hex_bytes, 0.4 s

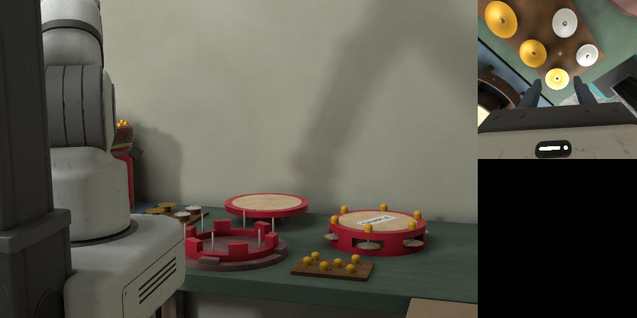R -287 348 1309, 0 100 1, 57 0 -82, 57. Base. Camera 397, 0 16 99, 100 2 0

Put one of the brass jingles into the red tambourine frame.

8037FE8A88008008007B4800800800
